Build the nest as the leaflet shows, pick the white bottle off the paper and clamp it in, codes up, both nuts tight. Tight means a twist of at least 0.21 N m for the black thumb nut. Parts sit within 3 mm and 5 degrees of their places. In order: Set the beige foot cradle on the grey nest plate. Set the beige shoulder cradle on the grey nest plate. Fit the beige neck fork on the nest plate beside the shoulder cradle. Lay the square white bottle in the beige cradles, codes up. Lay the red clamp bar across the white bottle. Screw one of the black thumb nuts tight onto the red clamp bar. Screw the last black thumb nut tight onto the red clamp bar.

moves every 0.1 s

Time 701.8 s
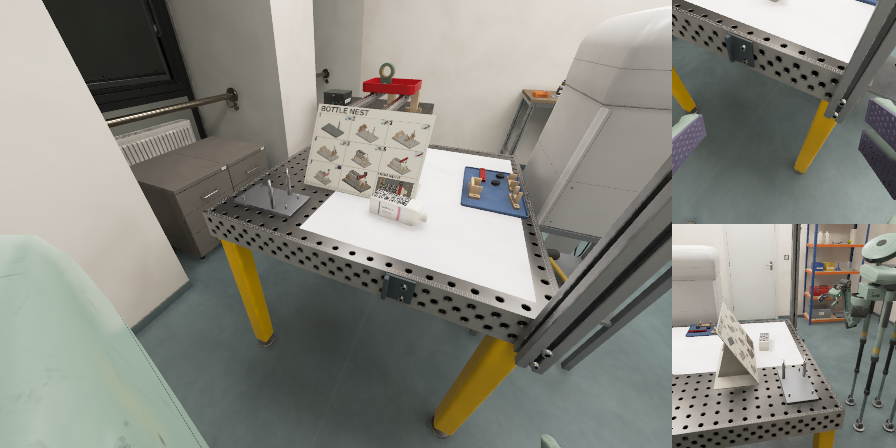C537 R571578273500552586600493504120e565632194 E539537

hold
R500497500
R500490500e501490500
R500483500e499483500
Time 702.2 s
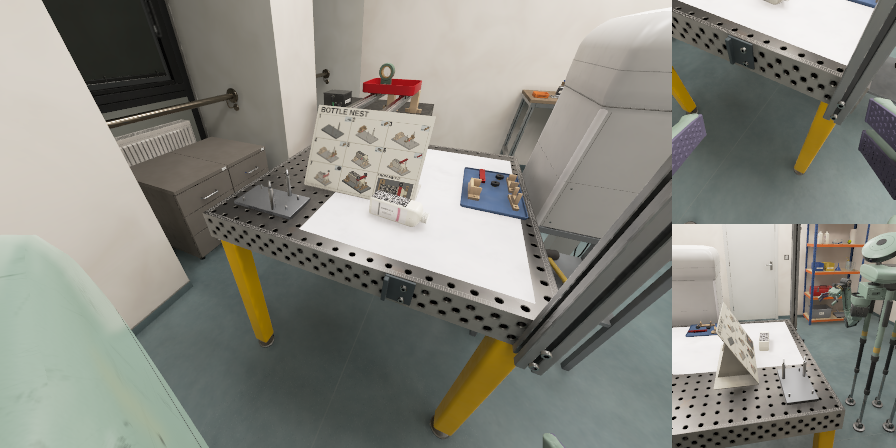C537 R571577273500552586600493504120e566632194 E539537

R500479500e498480501
R500483500e498483501
R500489500e499489501
hold
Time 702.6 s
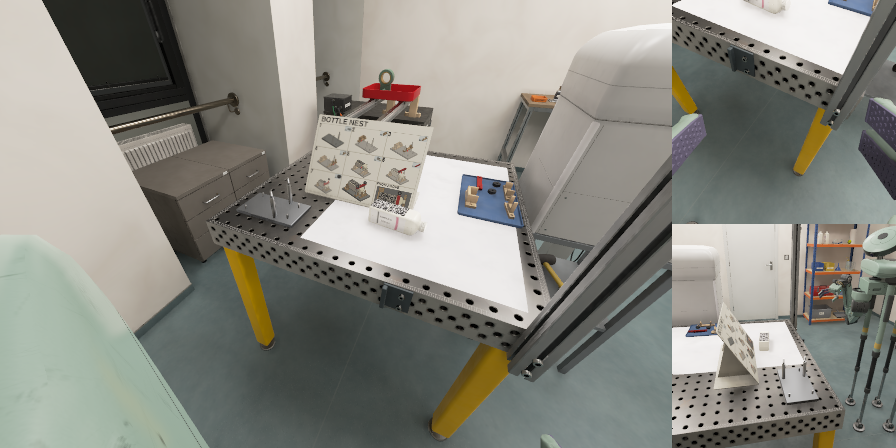C537 R571578273500552586600493505120e565633194 E539537

hold
hold
hold
hold
B502503502
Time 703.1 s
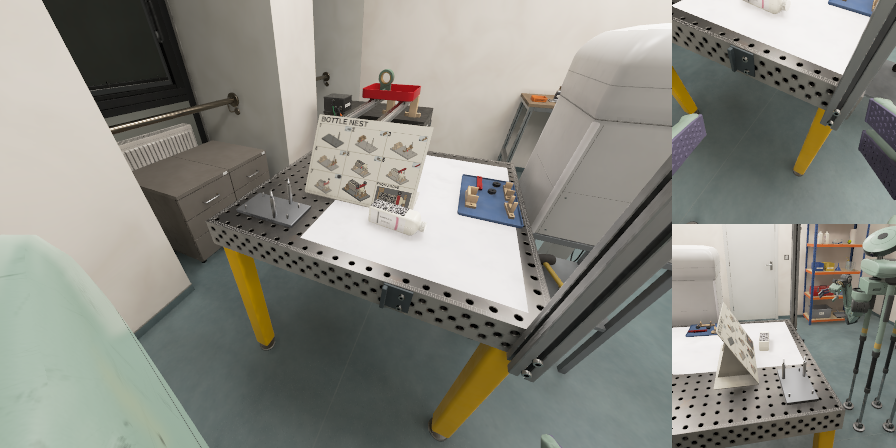C537 R571578273500552586600493504120e565632194 E539537

B505509505
B508516509
B511522512
B514528515
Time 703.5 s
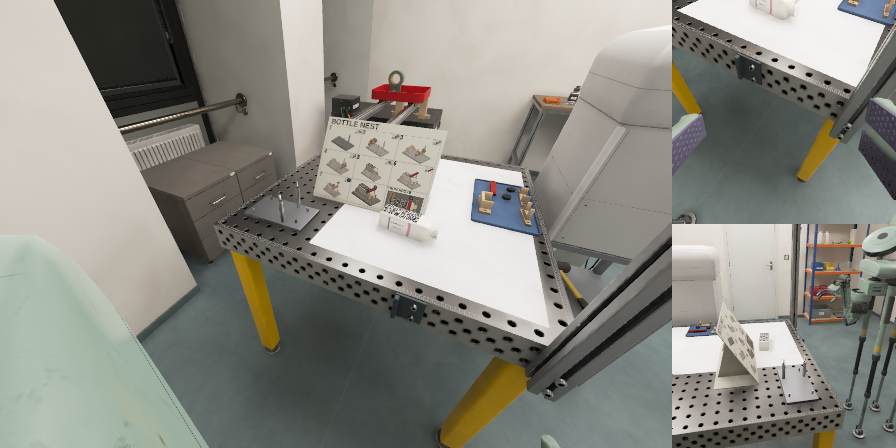C537 R571578273500551586600493504120e566632192 E539537

B517532517
B519536520
B520540522
B521541523
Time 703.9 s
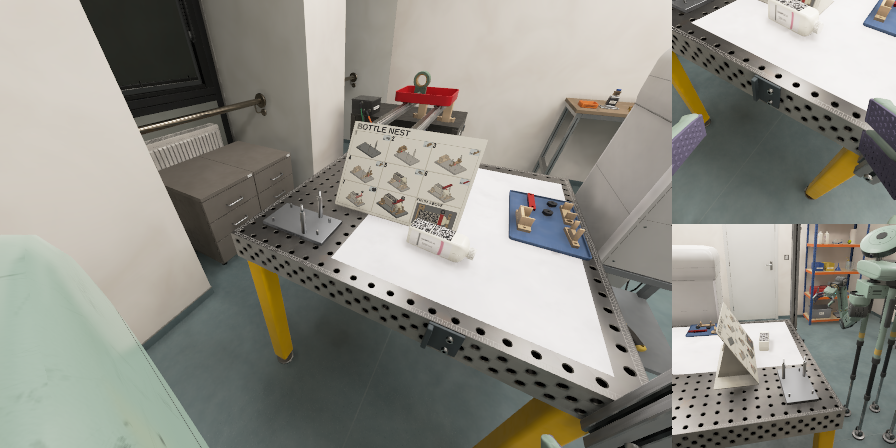C537 R571578273500552586600493505120e566632191 E539537

B521542523
B522543524
B521541523
B520539522
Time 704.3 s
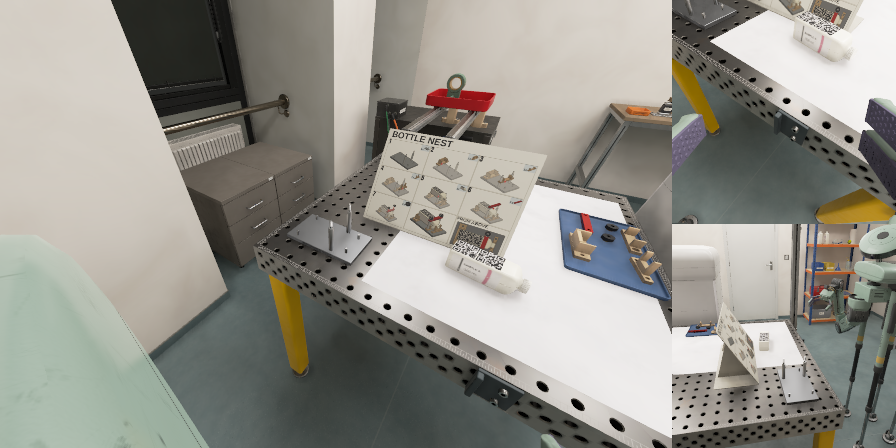C537 R571578273500552586600493504120e566632191 E539537

B517535519
B515531517
B514527515
B511521512
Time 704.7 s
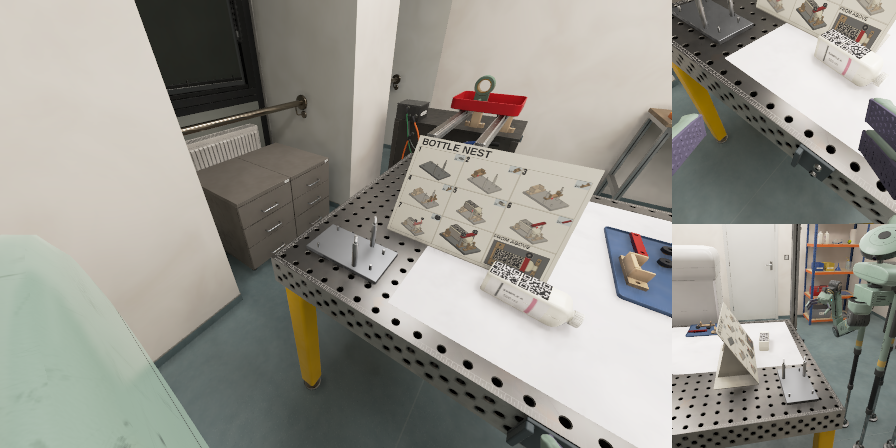C537 R571578273500552586600493504120e566632192 E539537

B508514508
B504508505
hold
hold
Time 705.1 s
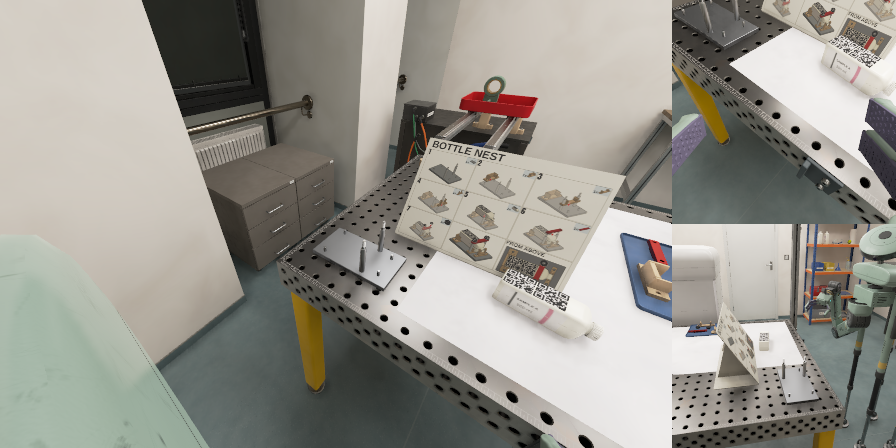C537 R571578273500552586600493504120e565632194 E539537

hold
hold
hold
R510502506500502500460
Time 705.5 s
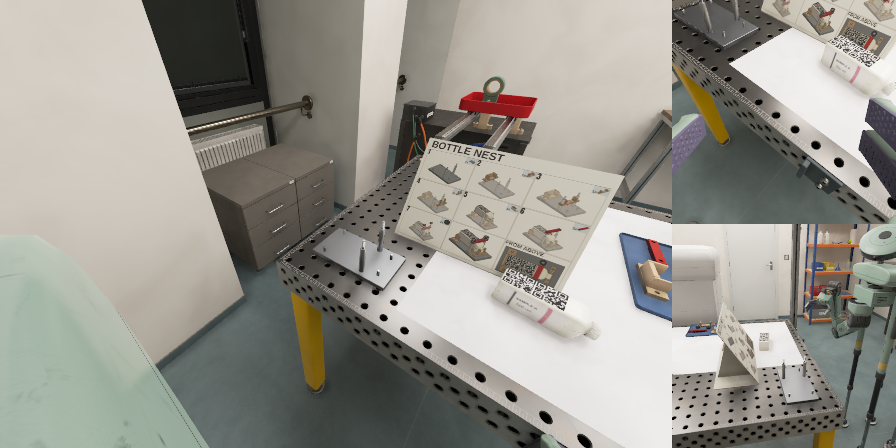C537 R571578274500552586600493504120e565632194 E539537

R521504512499504500460
R532505520498506501460
R541506525498508501460
R547507529498510501460
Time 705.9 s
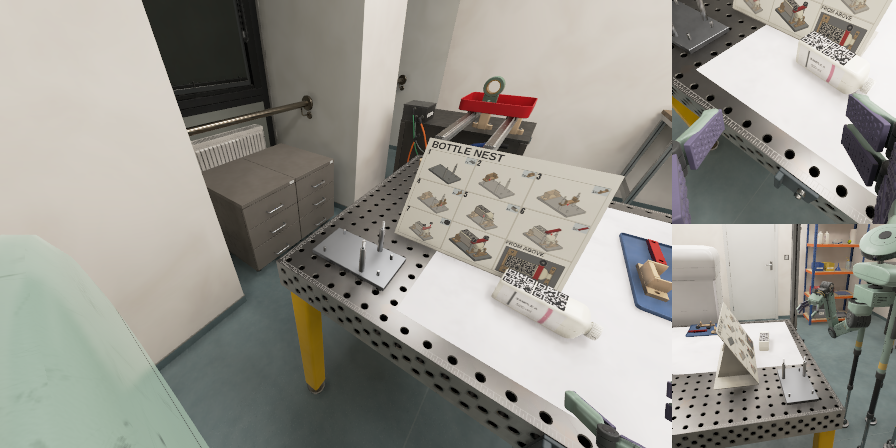C537 R586580283507554584600495495093e570631198 E539537

R549507530498510501460
R549506529498510500468
R549506529499509500500
R550506530499509500500
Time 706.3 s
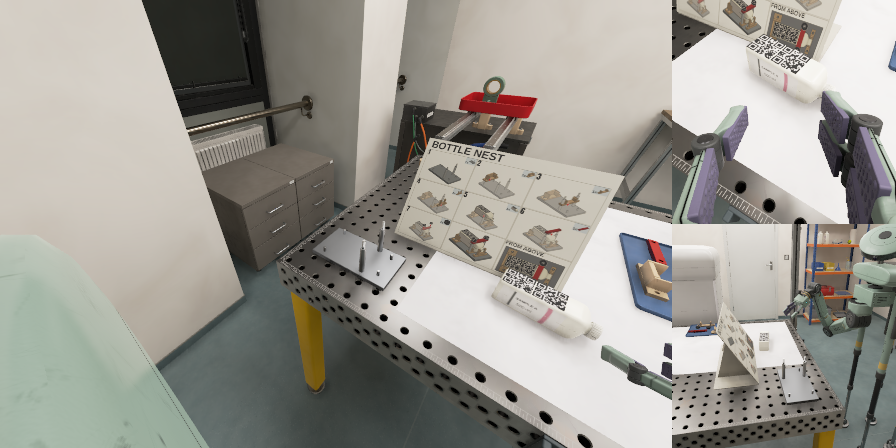C537 R606583295516556581599496483057e578628205 E539537

R548505529499509501500
R549504529499510501500
R550504530499510500500
R550503530498509500500
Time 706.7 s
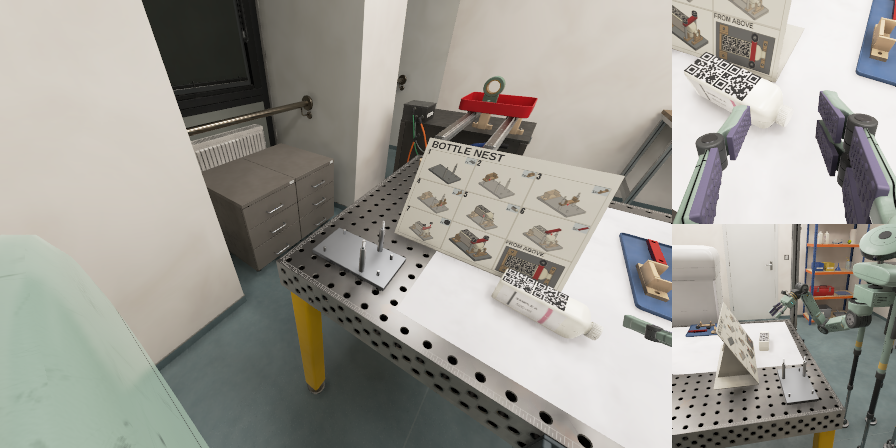C537 R627585308525559577596497471056e585623212 E539537

R550502530499509500500
R549501529499509501500
R550501530499510501500
R549500530499510501500
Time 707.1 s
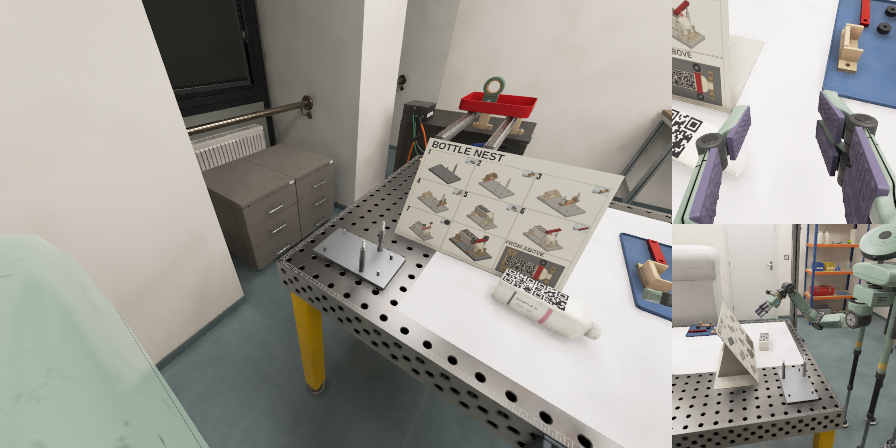C537 R647586320532561572592499460056e593614221 E539537

R549500529499509500500
R549502529499509500500
R549506530500509500500
R549510530500508501500
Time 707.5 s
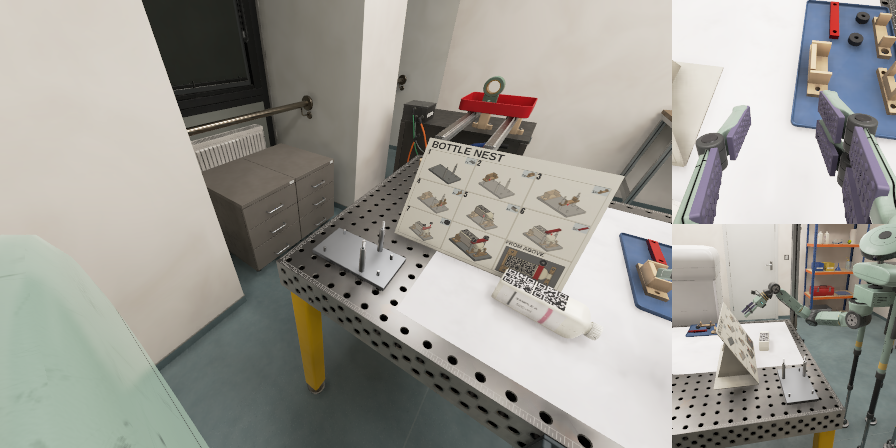C537 R668587333539563567587500450056e599605233 E539537

R548514528499507500500
R544518526499506500500
R540522525500506500500
R533520520
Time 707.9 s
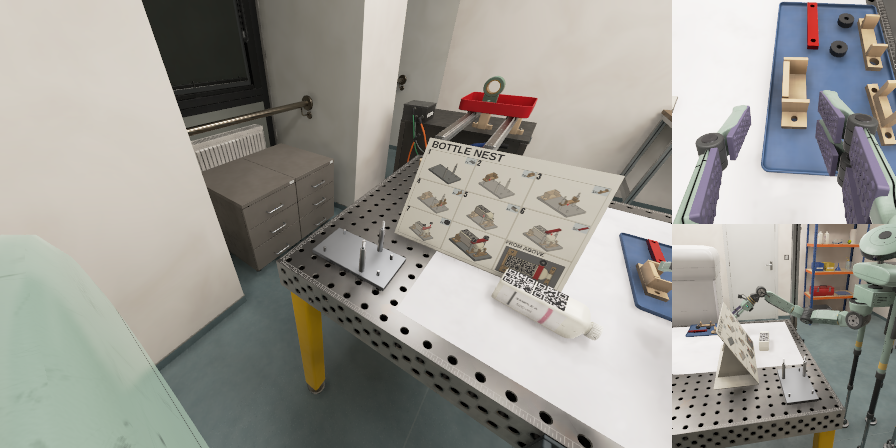C537 R685596344543565563583500444056e602598247 E539537

R524514514500503499500
R513507507
hold
hold
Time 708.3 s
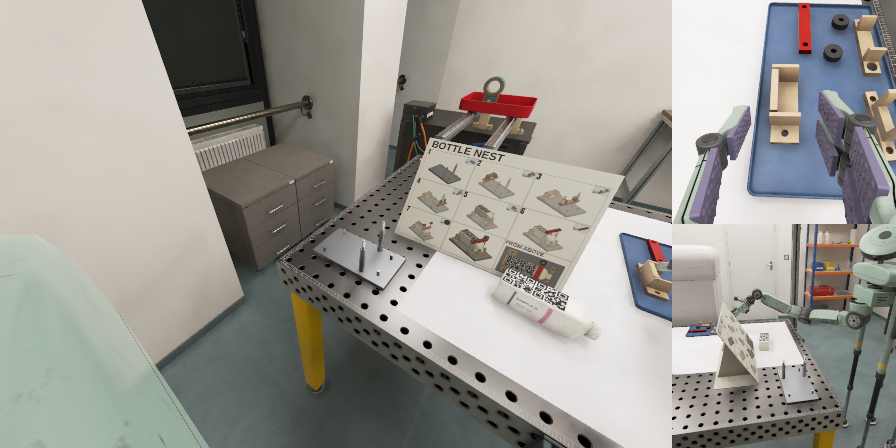C537 R690598346544565562582500442056e603596252 E539537

hold
hold
Re502489490
R500499500e504477483
R501498499e503473481
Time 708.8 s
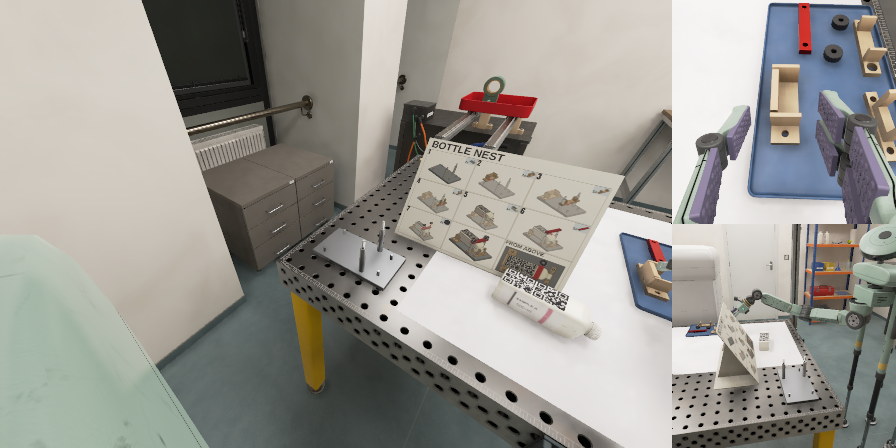C537 R690598347545564562582499442056e603592248 E539537

Re502474485
Re501471486
hold
Re499471491
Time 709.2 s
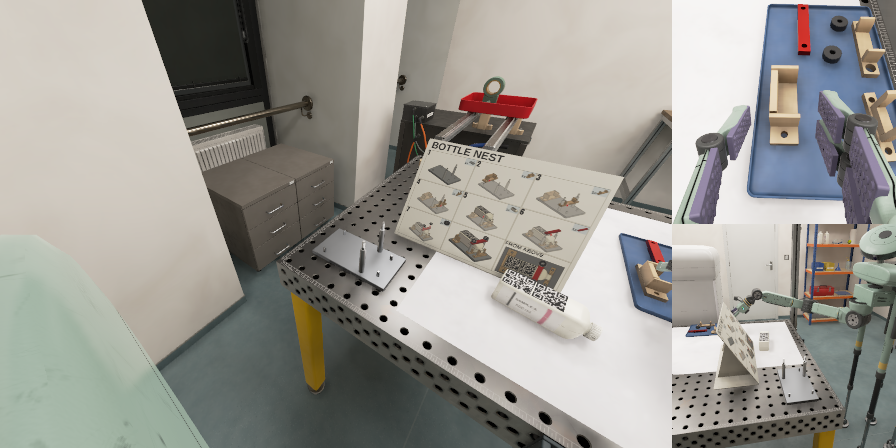C537 R690599347545564562581499442056e604582243 E539537

Re498463491
Re497461494
Re496468498
Re496470501
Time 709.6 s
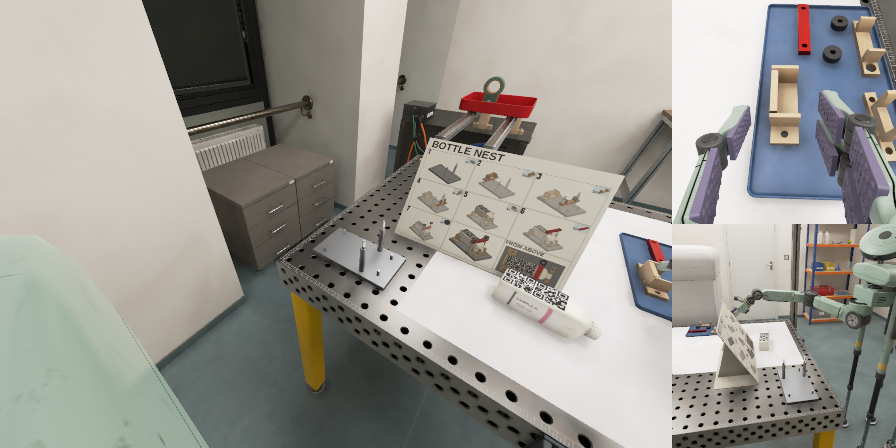C537 R690598347545564562581500442056e603566241 E539537

hold
hold
hold
hold
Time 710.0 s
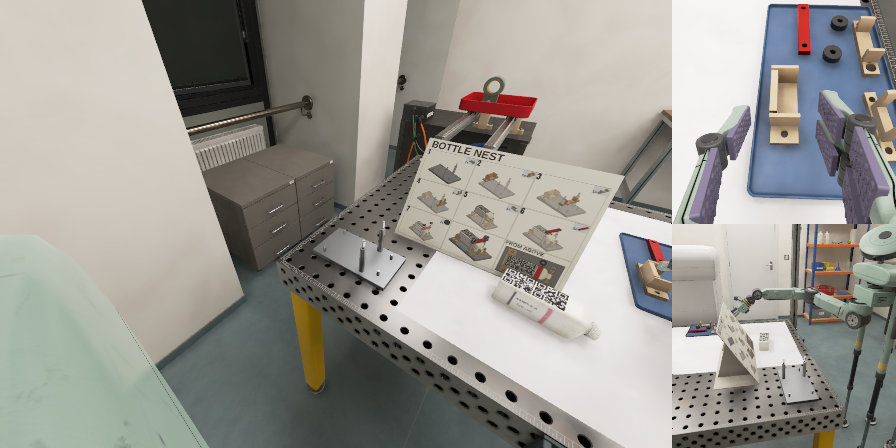C537 R690598346544564562582500442056e602562241 E539537

R504510505
R508520509500501500500
R509529512
R508528512
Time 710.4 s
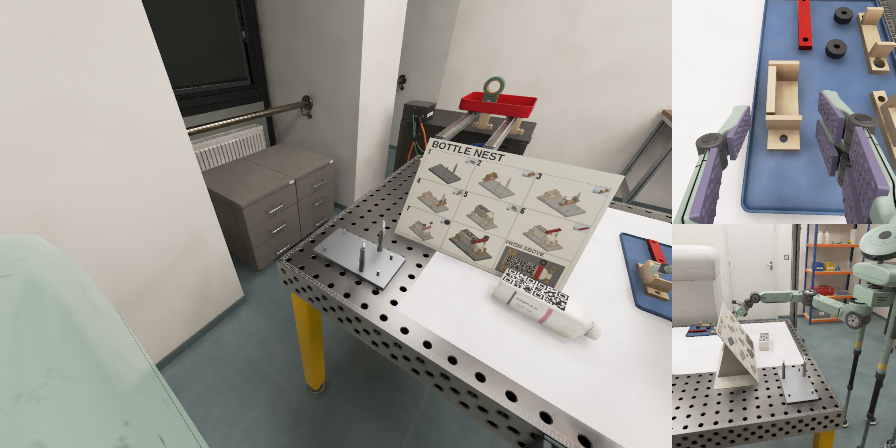C537 R692604349545565562581500442056e603567245 E539537

R507524509
R505517506
R503508503
hold
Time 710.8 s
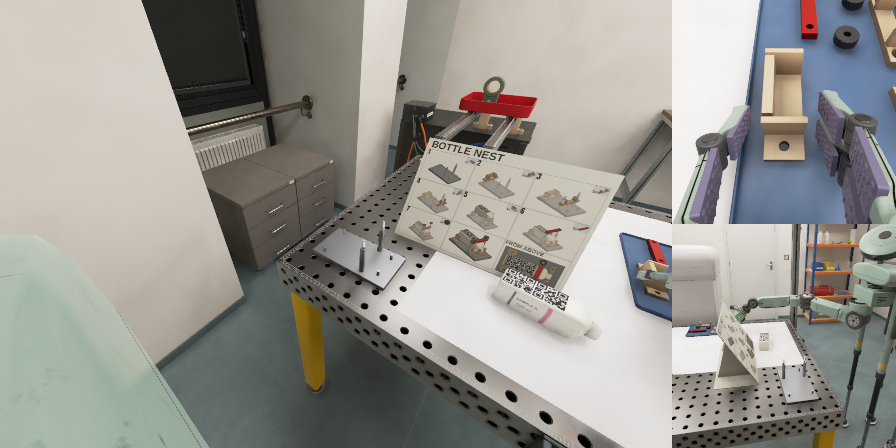C537 R694613353545565562581500442056e604572250 E539537

R500500500
hold
R500500499501500500471
hold
